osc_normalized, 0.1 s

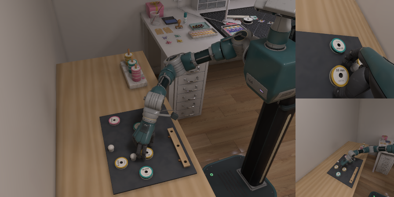R 600 3 37, 0 1 -100, 75 66 1, 63, tips 15 8 125, 23 86 125, 6 85 125, -10 40 66, -21 39 60. Base. Camera 825 700 948, -25 -72 -64, -94 34 -3

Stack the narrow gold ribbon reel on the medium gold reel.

[-0.002, 0.001, -0.029, 0.000, 0.000, 0.000, -0.30, 0.000, 0.000, 0.000, 0.000, 0.000, 0.000, 0.000, 0.000, 0.000, 0.000, 0.000, 0.000, 0.000, 0.000, 0.000, 0.000, 0.000, 0.000]
